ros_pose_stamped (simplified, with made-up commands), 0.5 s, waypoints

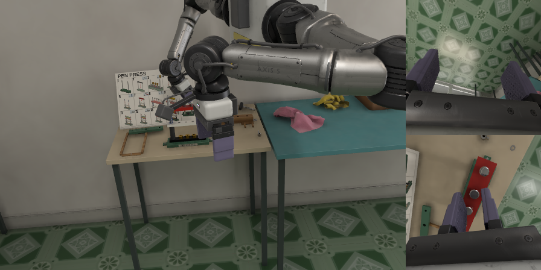R 159 -529 992, -41 -11 -91, -25 97 0, 25. L 340 420 1259, 0 0 -100, 0 -100 0, 94. Base. Camera 545 1091 1628, -23 -86 -45, -95 30 -8
right_pose: {position: {x: 0.1588, y: -0.5295, z: 0.9921}, orientation: {x: 0.122, y: -0.968, z: 0.028, w: 0.215}}
right_gripper: {position: 0.0253}
left_pose: {position: {x: 0.3405, y: 0.4198, z: 1.2591}, orientation: {x: 1.000, y: 0.000, z: 0.000, w: 0.000}}
left_gripper: {position: 0.0940}
base: {forward: 0.0000, left: 0.0000, turn_left: 0.000}

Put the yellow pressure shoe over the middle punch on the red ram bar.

right_pose: {position: {x: 0.1607, y: -0.5287, z: 0.9978}, orientation: {x: 0.122, y: -0.969, z: 0.027, w: 0.215}}
left_pose: {position: {x: 0.3406, y: 0.4201, z: 1.1388}, orientation: {x: 1.000, y: 0.000, z: 0.000, w: 0.000}}
base: {forward: -0.0001, left: 0.0000, turn_left: 0.000}
